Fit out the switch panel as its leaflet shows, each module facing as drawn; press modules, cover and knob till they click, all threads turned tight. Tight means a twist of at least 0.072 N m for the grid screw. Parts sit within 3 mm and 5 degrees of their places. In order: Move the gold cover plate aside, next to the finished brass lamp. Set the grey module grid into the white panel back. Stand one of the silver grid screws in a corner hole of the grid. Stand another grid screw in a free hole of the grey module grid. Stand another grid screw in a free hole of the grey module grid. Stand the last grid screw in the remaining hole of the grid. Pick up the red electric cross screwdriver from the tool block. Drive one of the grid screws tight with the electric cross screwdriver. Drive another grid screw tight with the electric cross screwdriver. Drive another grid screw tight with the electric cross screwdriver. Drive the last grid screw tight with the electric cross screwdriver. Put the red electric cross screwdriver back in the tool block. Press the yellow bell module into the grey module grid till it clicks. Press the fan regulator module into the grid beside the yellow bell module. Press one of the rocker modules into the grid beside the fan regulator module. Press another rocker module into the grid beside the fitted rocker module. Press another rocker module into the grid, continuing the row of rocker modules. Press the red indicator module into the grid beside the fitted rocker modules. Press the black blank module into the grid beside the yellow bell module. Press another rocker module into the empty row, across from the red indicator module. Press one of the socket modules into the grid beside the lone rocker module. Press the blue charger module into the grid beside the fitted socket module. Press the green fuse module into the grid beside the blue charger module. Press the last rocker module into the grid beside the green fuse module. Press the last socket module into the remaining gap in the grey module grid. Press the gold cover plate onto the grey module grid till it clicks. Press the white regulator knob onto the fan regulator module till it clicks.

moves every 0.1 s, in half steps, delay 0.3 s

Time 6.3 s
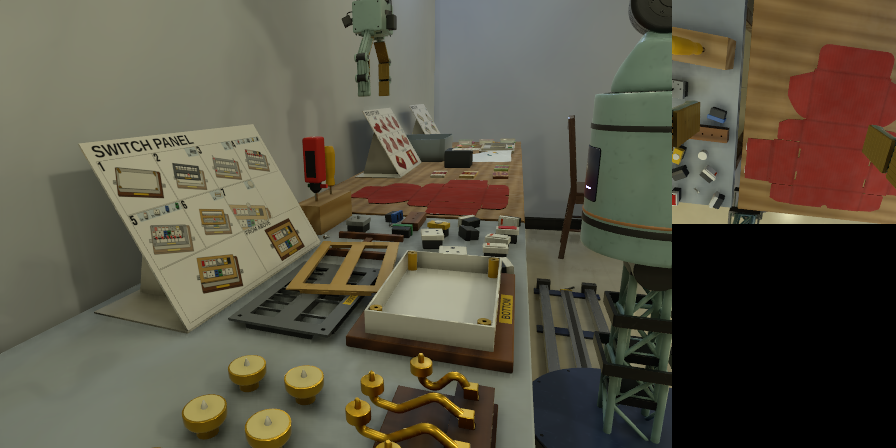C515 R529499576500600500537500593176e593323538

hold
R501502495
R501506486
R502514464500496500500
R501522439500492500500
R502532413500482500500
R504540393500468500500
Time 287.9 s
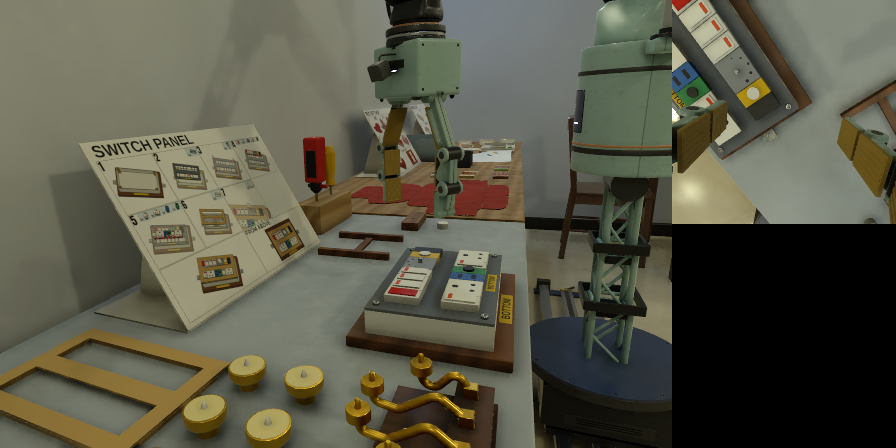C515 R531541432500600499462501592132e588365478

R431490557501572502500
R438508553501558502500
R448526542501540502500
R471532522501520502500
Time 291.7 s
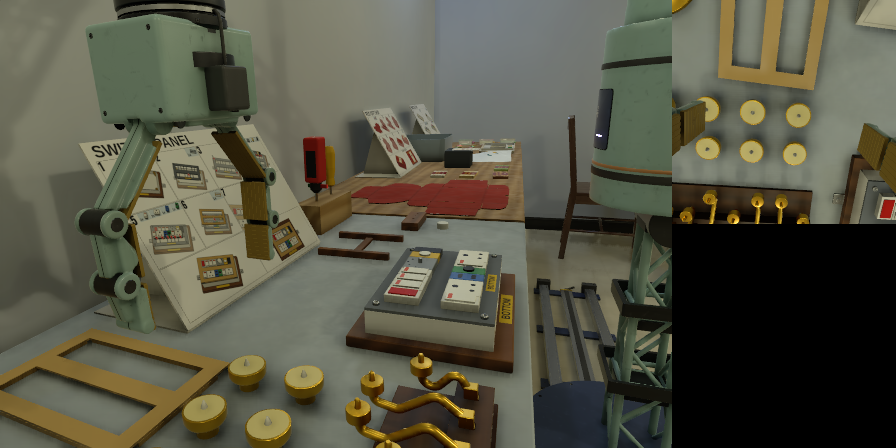C515 R467544354500600501543499590168e535372396

hold
hold
hold
R492504502
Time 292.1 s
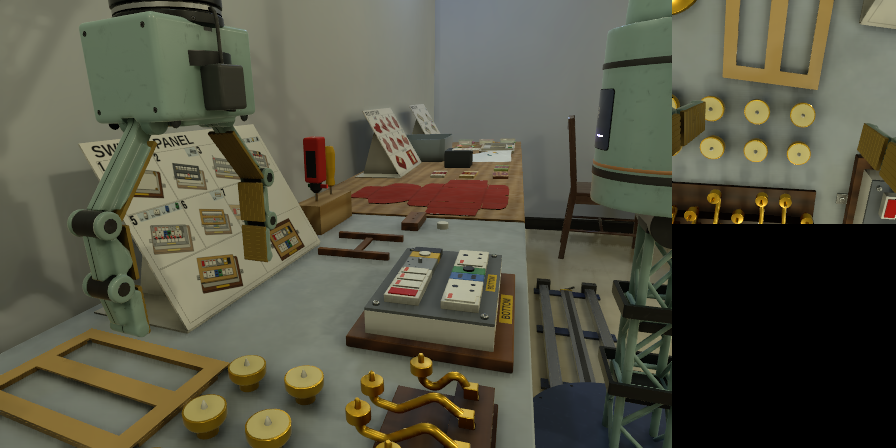C515 R467544353500600500543500590168e534372395

R482512506
R464526514
R447538520
R424548529
R409558535498498501500
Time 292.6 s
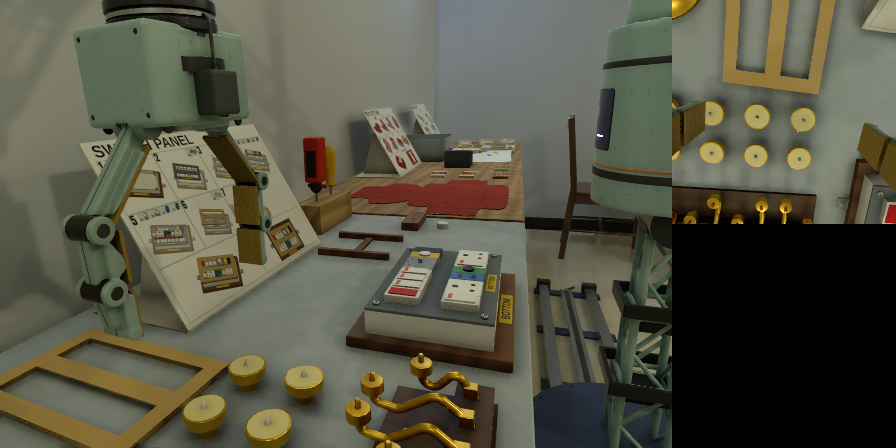C515 R465546354500600500543500590168e533373395

R400560531
R398558523
R411550515
R432546510
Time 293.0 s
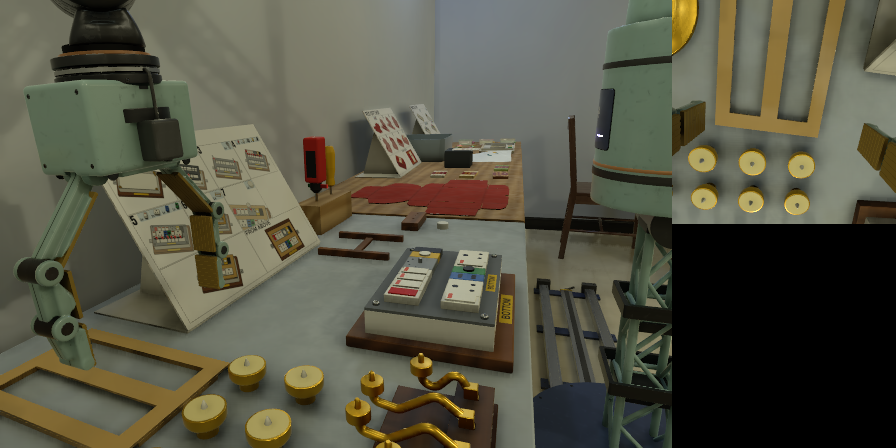C515 R448556360502600501542499591168e525389400

R458536504
R481526499
R493516500
R499510498
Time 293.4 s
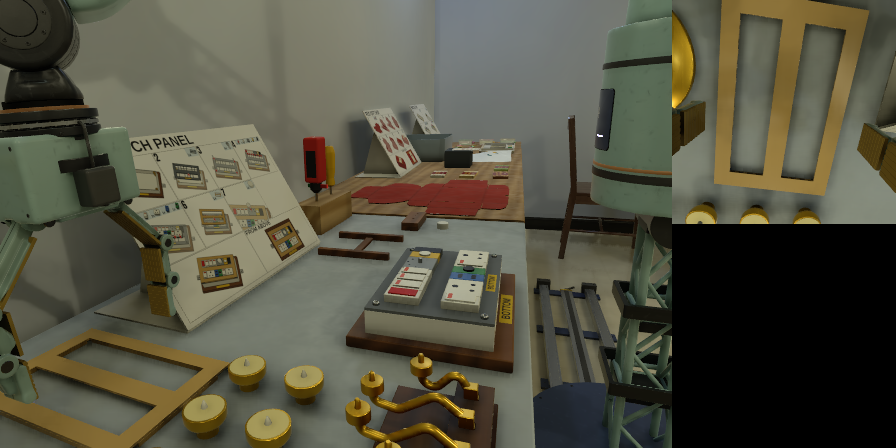C515 R431567363503600500542499591168e517414405

R499506498
hold
hold
hold
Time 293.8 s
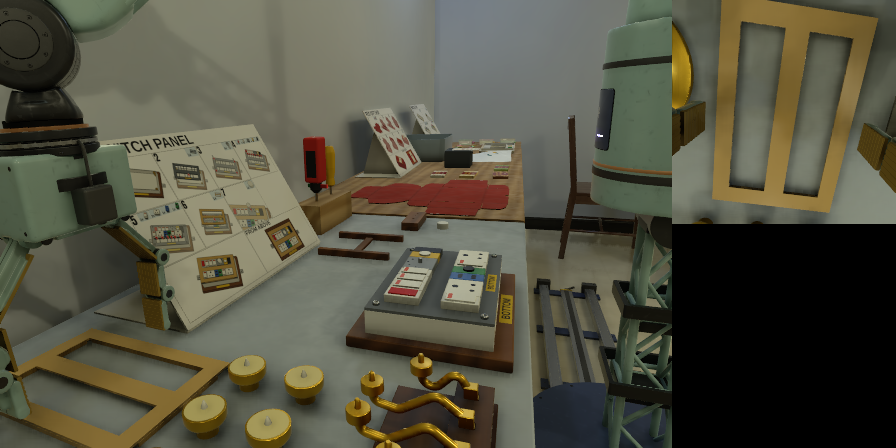C515 R430570363501600500542500591168e517418405

R498514501
R499524503
R499530503
R498520501
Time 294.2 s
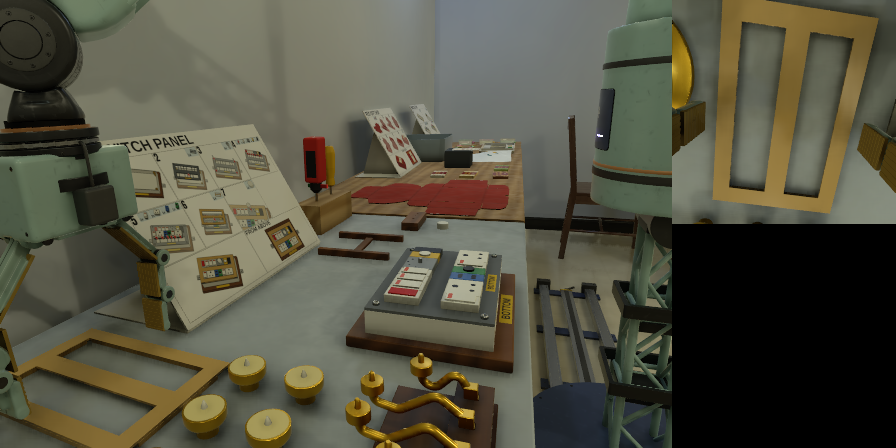C515 R430570363500600500542500591168e517418405

R500512500
hold
hold
R500498500501500502482
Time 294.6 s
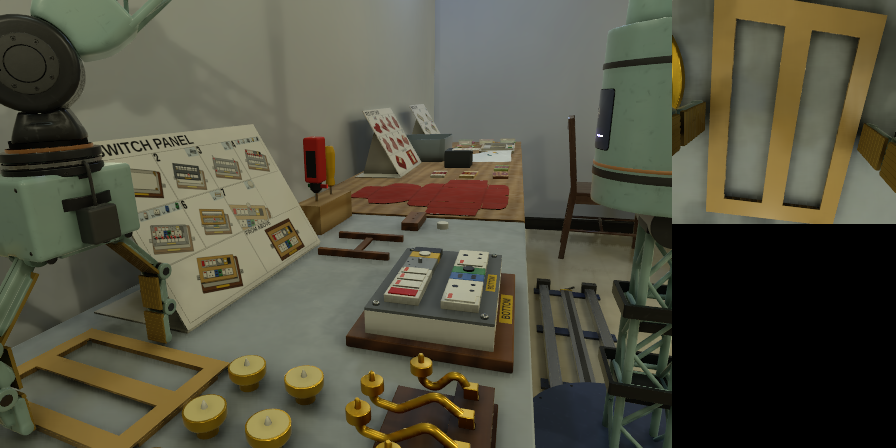C515 R430575363500600500542500591168e517423405

hold
R500500500500500500500
hold
hold
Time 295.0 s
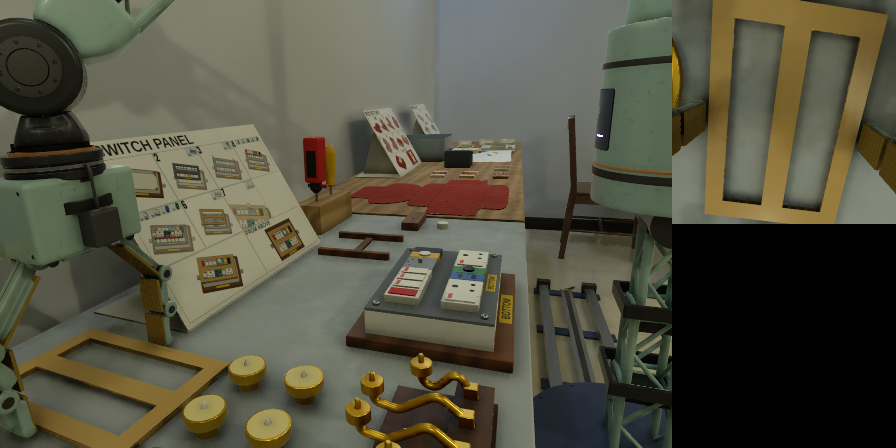C515 R430575363500600500542500591160e517422405

hold
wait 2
R502492499
R502480499
R503460498
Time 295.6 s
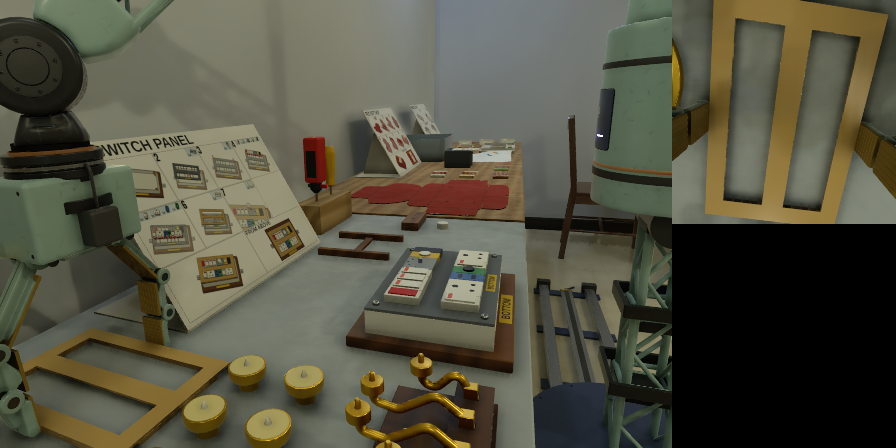C515 R430575363500600500542500591159e517422405

R505446497
R519442496
R533450492
R551458488
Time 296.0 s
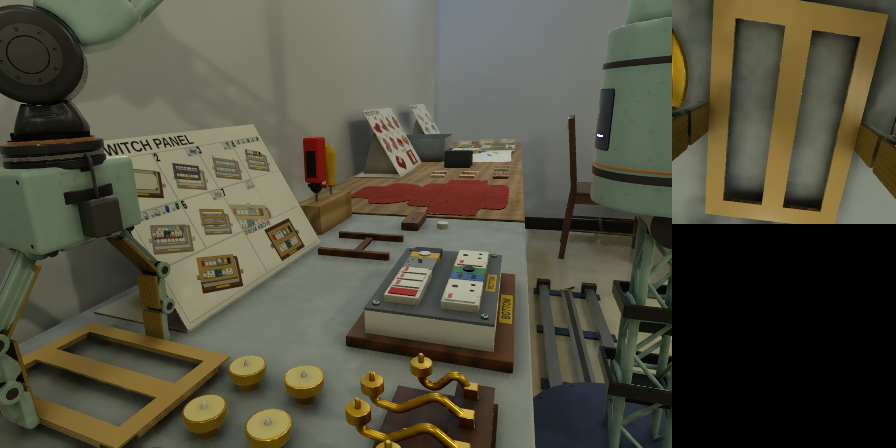C515 R430572363499600500542501591159e517418405

R568460485
R590464479
R611466479
R622474495
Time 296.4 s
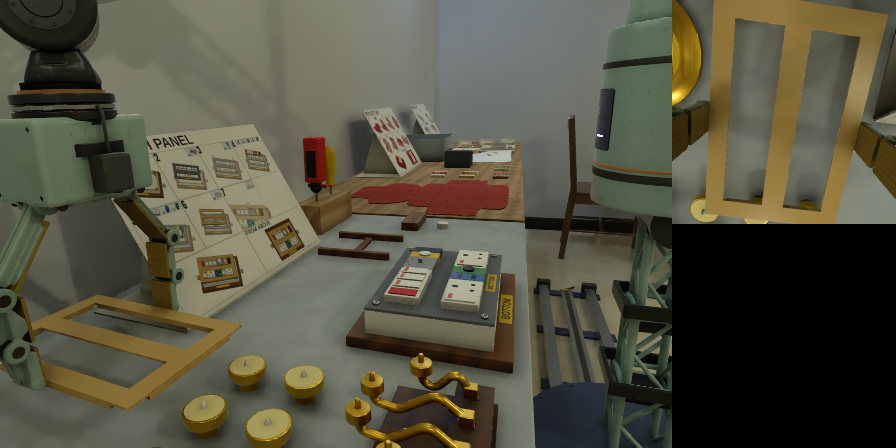C515 R438560361498600499542501591159e521397402

R624480518501496495500
R618490539503478494500
R612494552503458494500
R602498556503440494500
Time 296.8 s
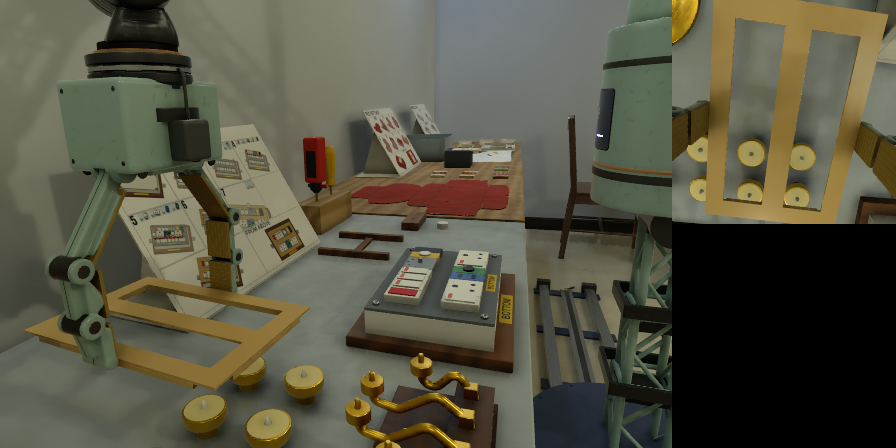C515 R462554359497600499542502591159e531376397

R595498555503428494500
R592498555506424494500
R592498555504422495500
R590496554504422495500
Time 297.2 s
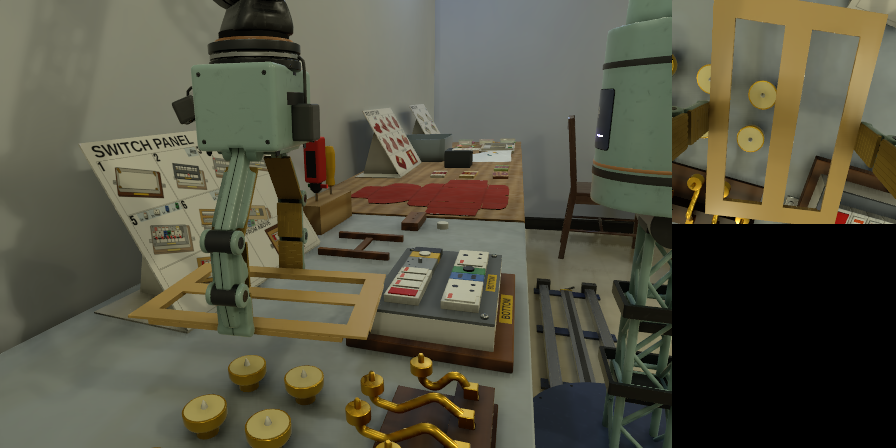C515 R483552368497600499515502599159e535365399

R591498556504422495500
R590496554504422495500
R591496556502424496500
R595500558502428496500
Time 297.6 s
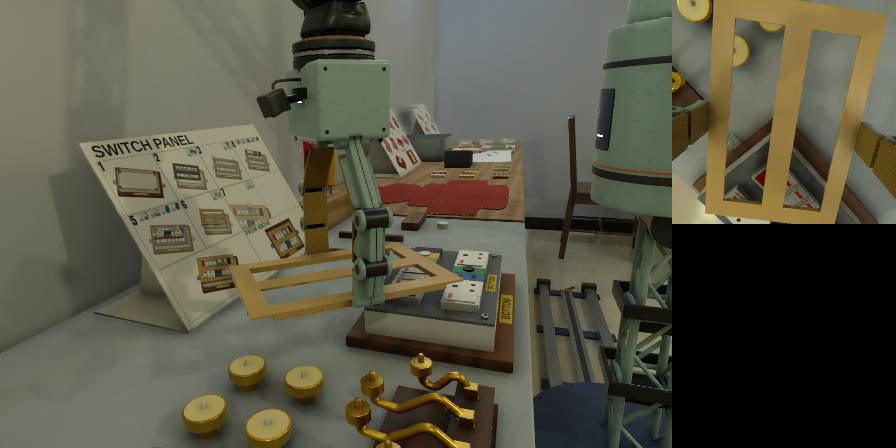C515 R502552379498600499458500591159e538356401

R595504558502436496500
R585518550502460496500
R567532539502484496500
R538536524
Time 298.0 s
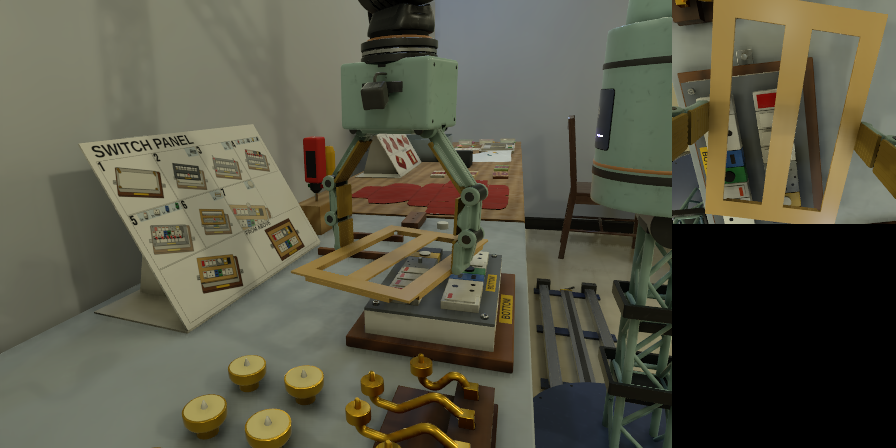C515 R522551391498600499415499553159e541350402

R515528510502500496500
R504518502
R499512498
R497504499
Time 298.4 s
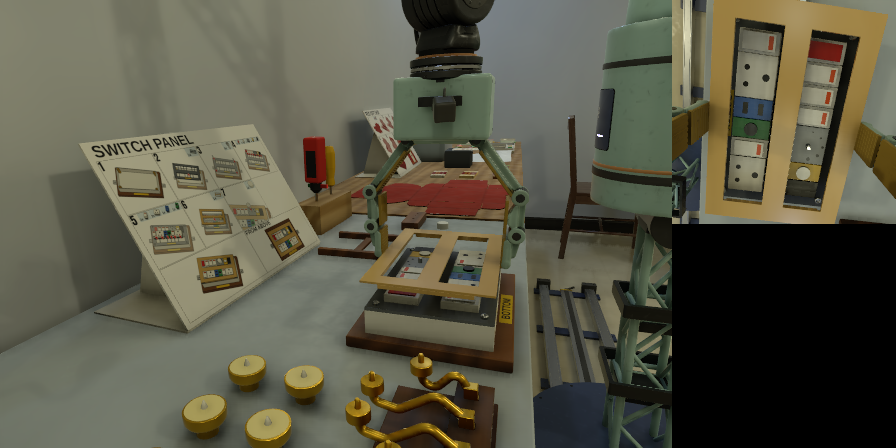C515 R536556400499600499407499537159e539353402

hold
hold
hold
R500504500
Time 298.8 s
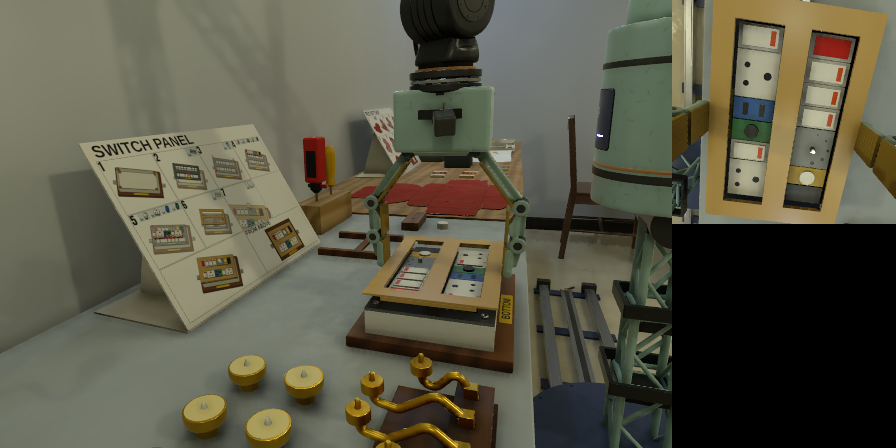C515 R537559400500600500407500537159e538356401

R500510500
R500512500
R500512500
R500512500
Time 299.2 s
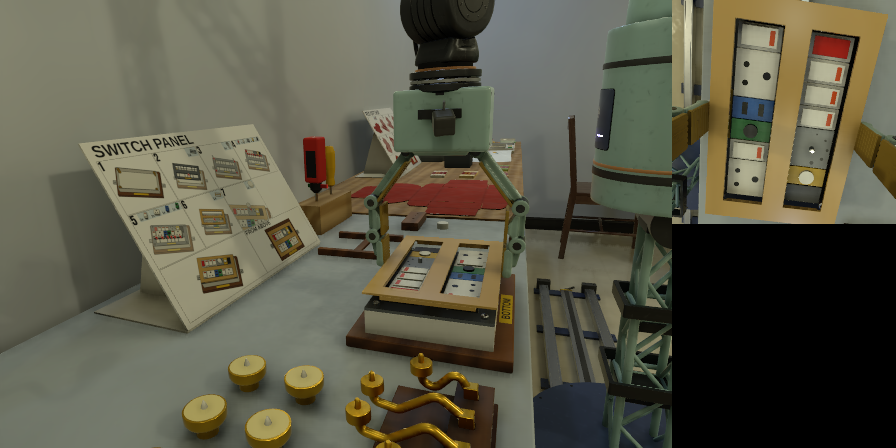C515 R537559400500600500407500537159e538357401

R502514499
R503514501
R501518502
R501522502
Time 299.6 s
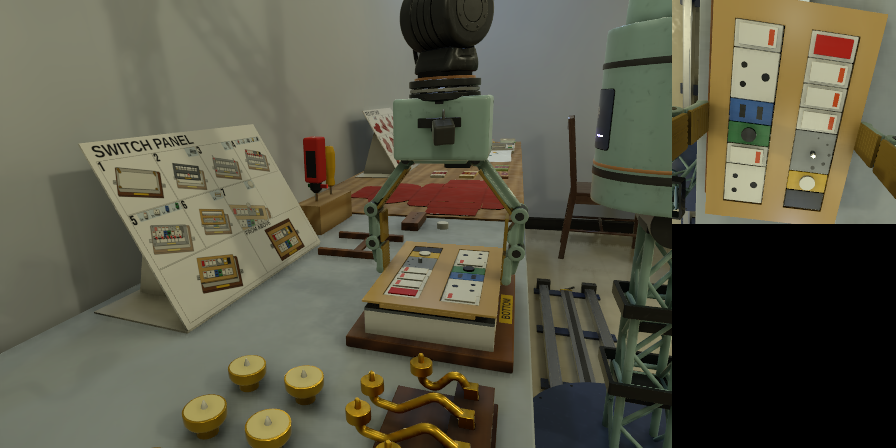C515 R537562400500600500407500537159e537359400

R503522501
hold
hold
R501512502500500500507
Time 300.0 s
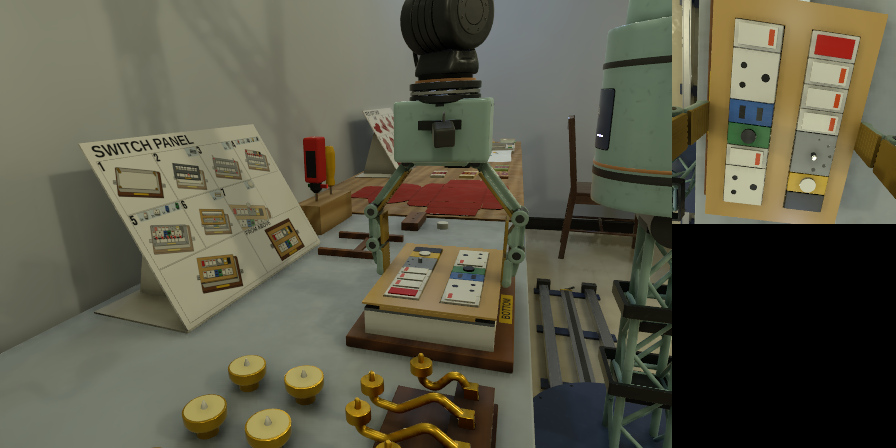C515 R537562400500600500407500537159e537360400

R501502502500500500510
R501500502500500500509
R500496500
hold
R500496500
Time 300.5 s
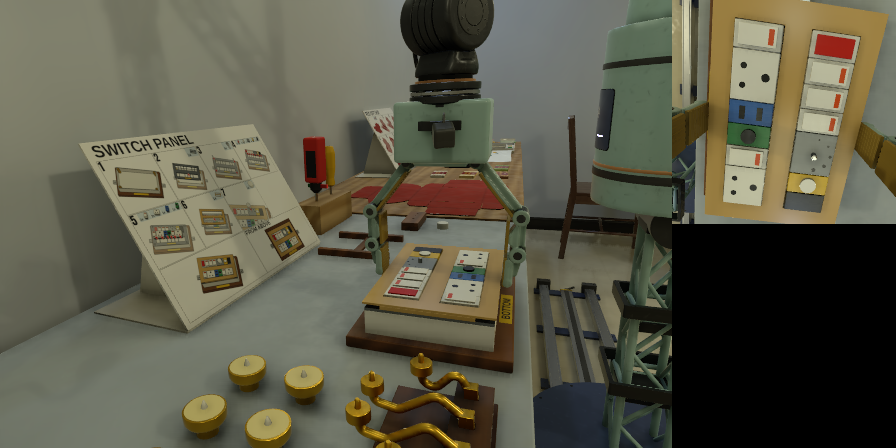C515 R537563400500600500407500537168e537360400

R500488500
R501478502500500500489
R504460519
R509448543500504500480
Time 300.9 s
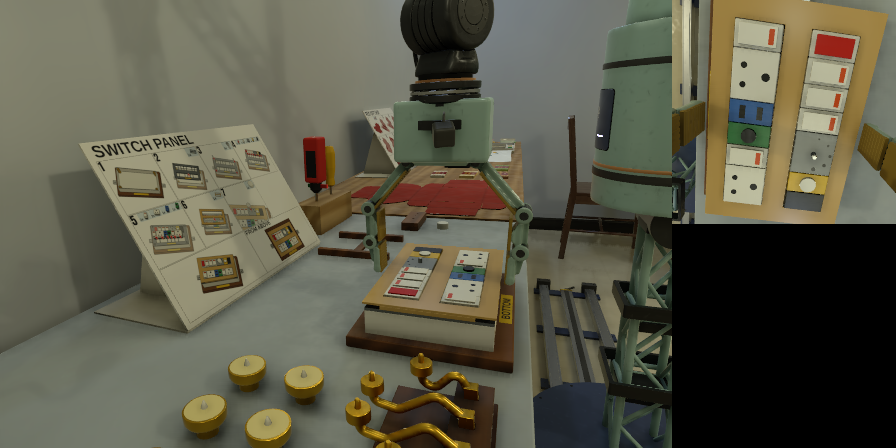C515 R537562400500600500407500537168e537359400

R517458580500510500500
R527480609502516499473
R529498624502522499500
R531504628502524499472
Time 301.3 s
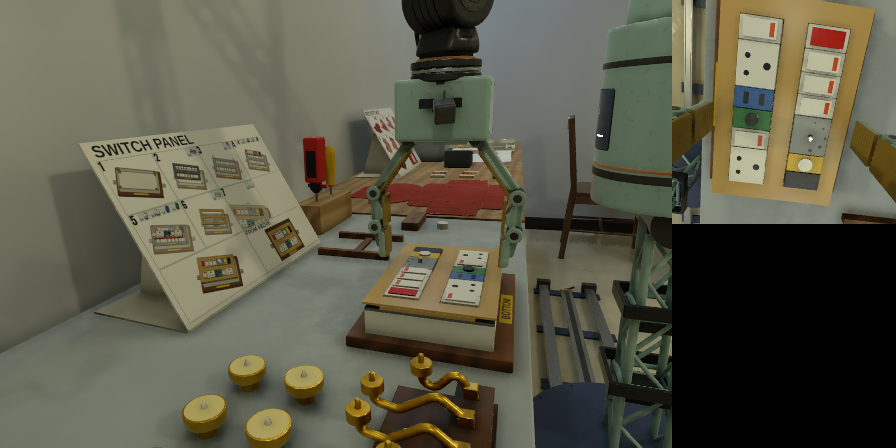C515 R538553406499600499408500539142e538350409

R532508630502524499500
R530508631503524498472
R529506629503524498500
R529506624503524498473
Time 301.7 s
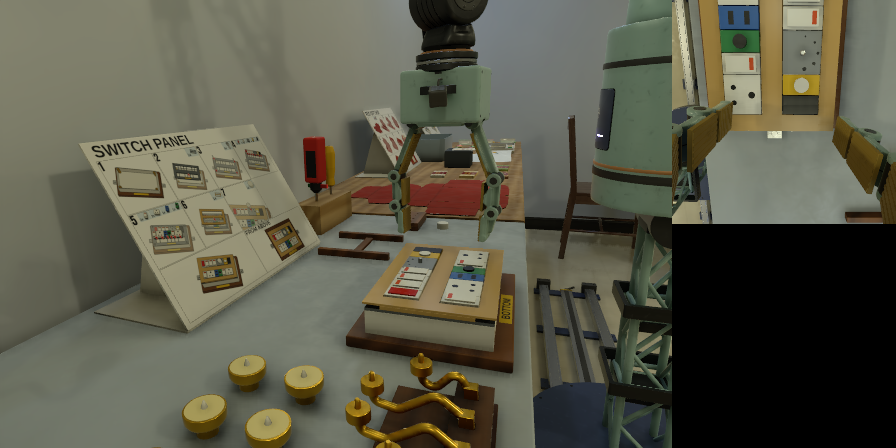C515 R543552429499600499414500551113e530350424

R529506620504524500500
R530506617504524500473
R528506614504522500500
R524506611504520500500
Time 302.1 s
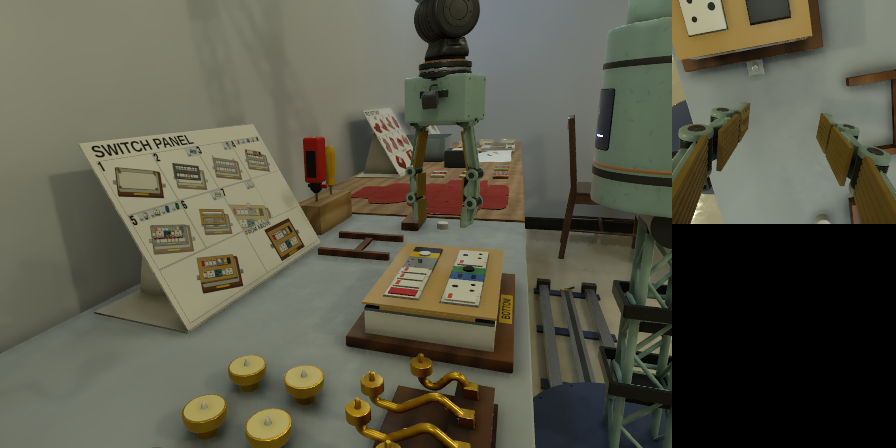C515 R550553456500600498424501565076e520354453

R524506609504520500491
R525508606503520498500
R524514604503520498500
R521528590504514500500
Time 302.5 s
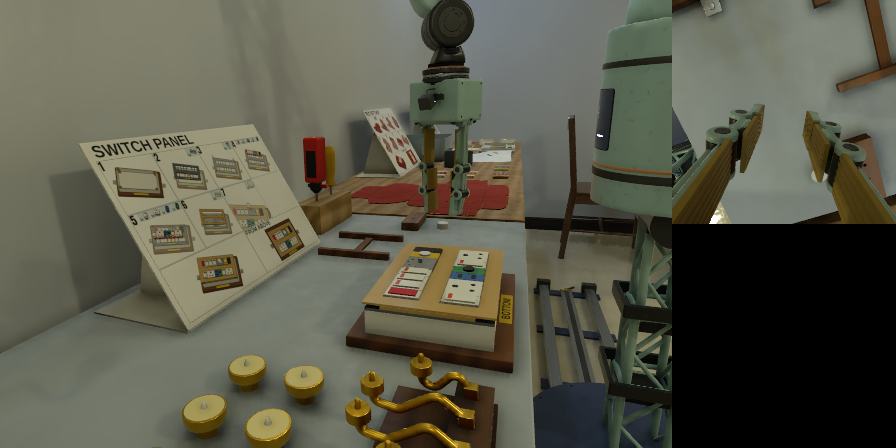C515 R555554480499600498436501577049e517358484

R517542571504508500500
R508544544
R504534519
R501522502
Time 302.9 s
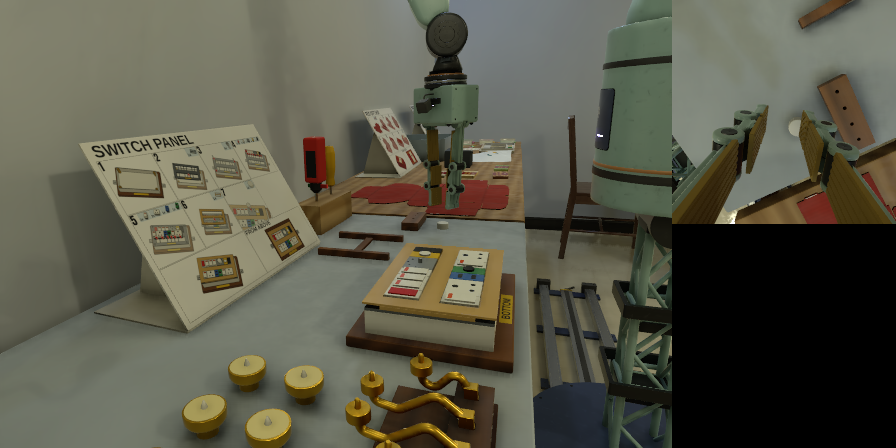C515 R561557501500600498446501584040e520362514

R497514499
hold
hold
hold
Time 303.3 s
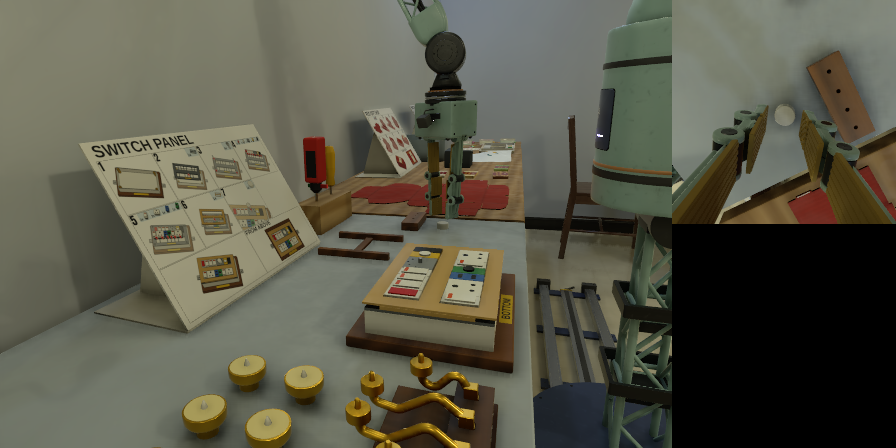C515 R562564507500600499447501585040e518371522

R502512499
R502524499
R500526500
R500520500500502500477
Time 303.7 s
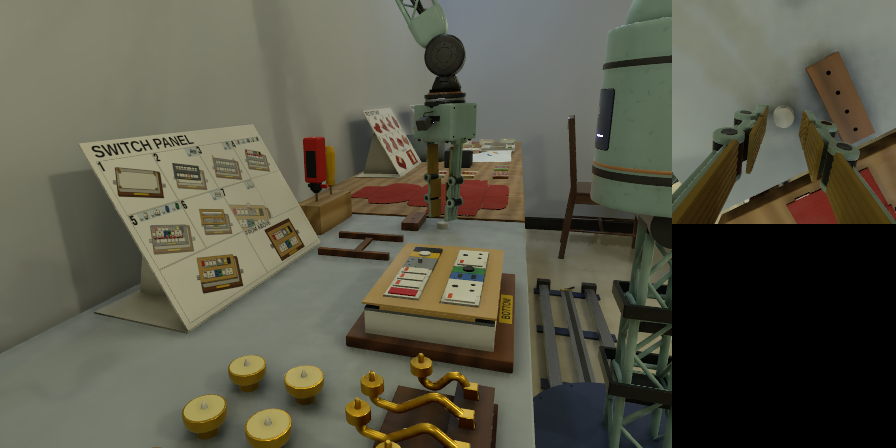C515 R562565507500600500447500585040e518372521

hold
R500504500
hold
hold
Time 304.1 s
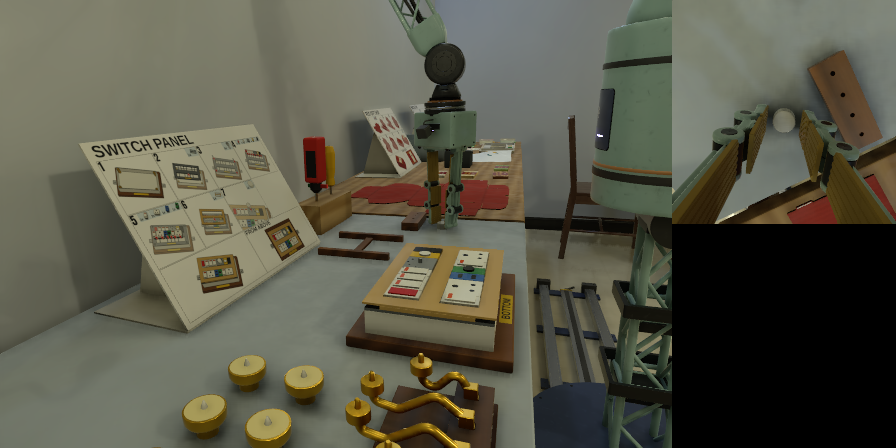C515 R562570507500600500448500585040e516377521

hold
R500498500
R500492500
R499480498
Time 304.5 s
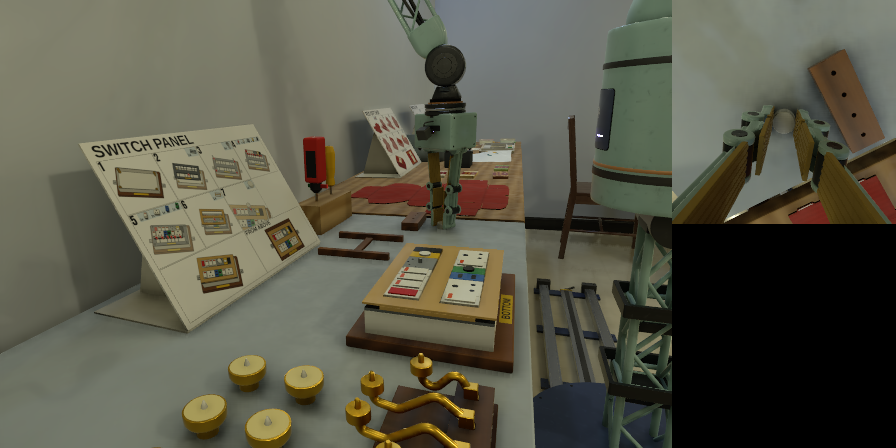C515 R562570507500600500448500585026e516378521

R495460484
R490446467500498500500
R480448435
R470458409500496500500
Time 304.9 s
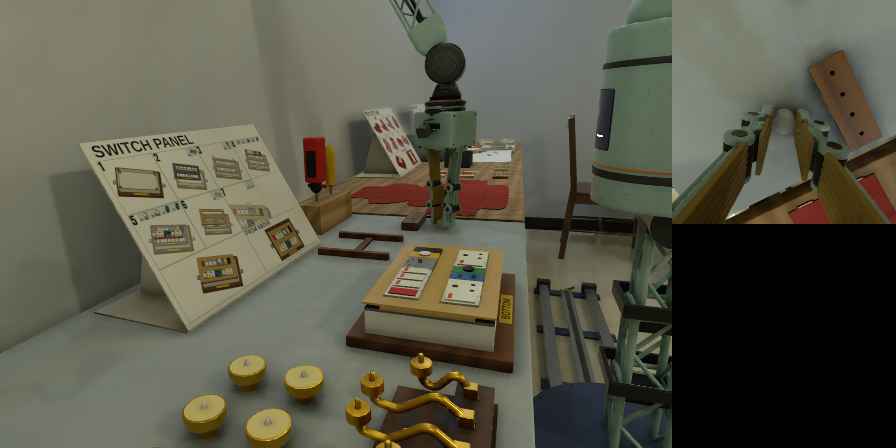C515 R562568507500600500448500585026e516376521

R465470393
R467478392499496498500
R465480393497496499500
R463480390496494500500
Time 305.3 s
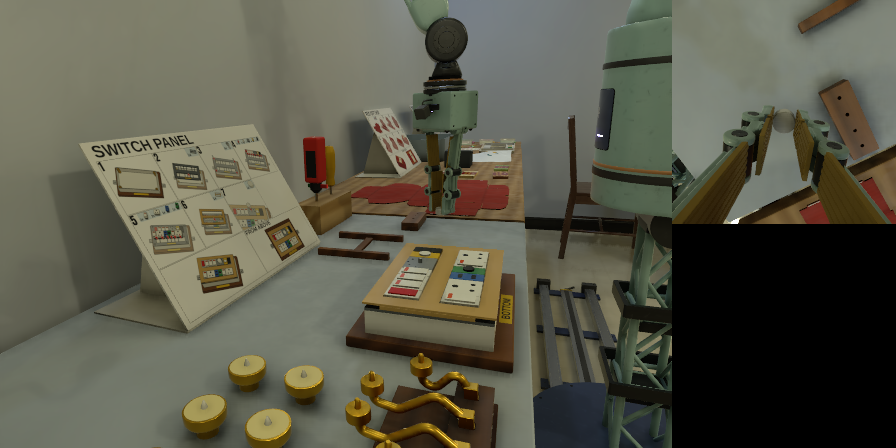C515 R557557491500600501446499584026e516361492

R464480387496494500500
R463480385
R460480384496496500500
R460478384497494502500
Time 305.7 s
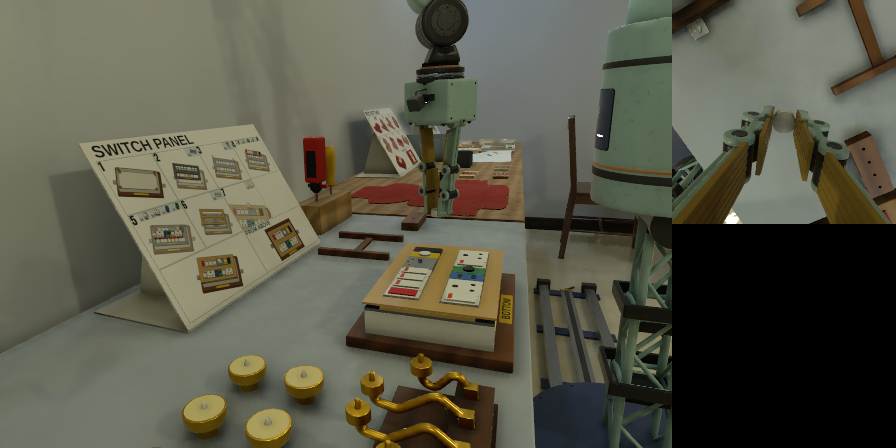C515 R551553471500600502444499583026e519355468

R460480384497494502500
R460480384496496500500
R460480384496496500500
R459484387497494502500
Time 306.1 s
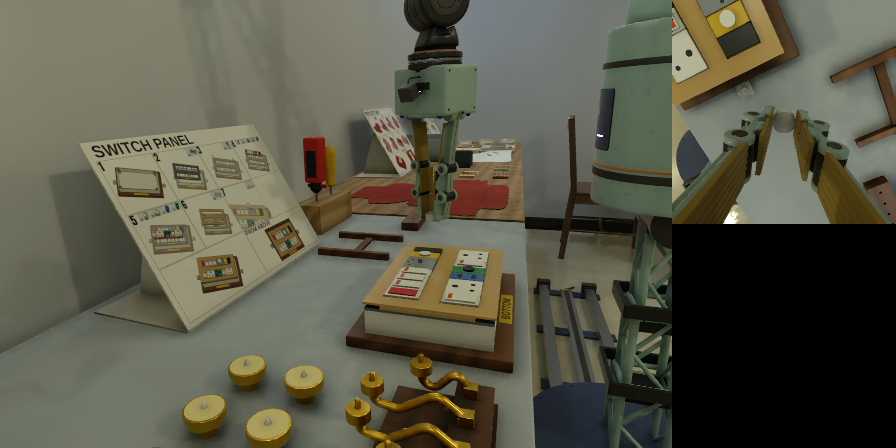C515 R543549446500600502441499581026e527347441

R463498401
R469516423
R477526453498500501500
R486526480
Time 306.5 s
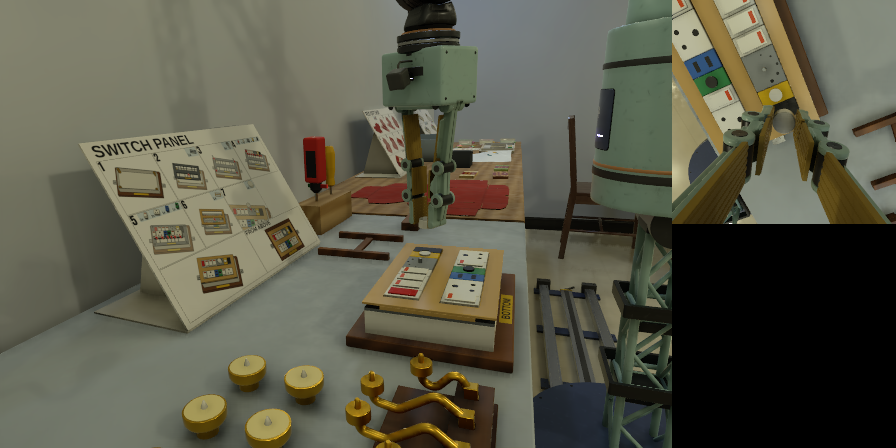C515 R535545421501600501439499579026e537342421

R494520497
R497514502
R498506501
hold
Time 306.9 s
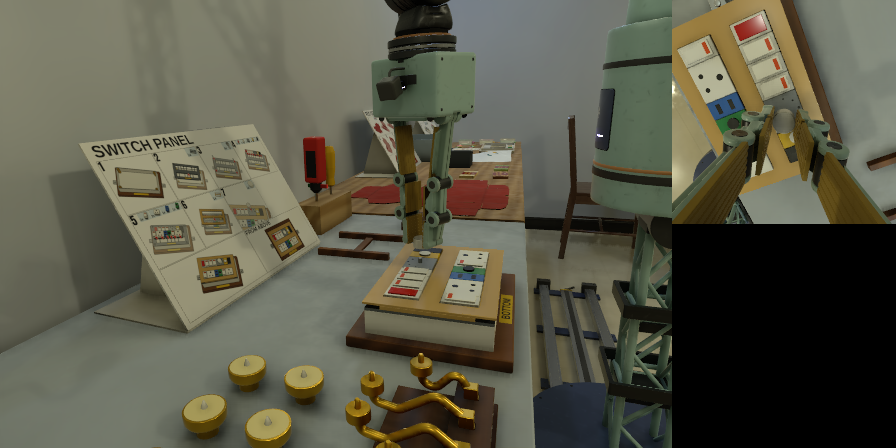C515 R531549409501600501438500578026e538346412

hold
hold
R498504501
R498510501
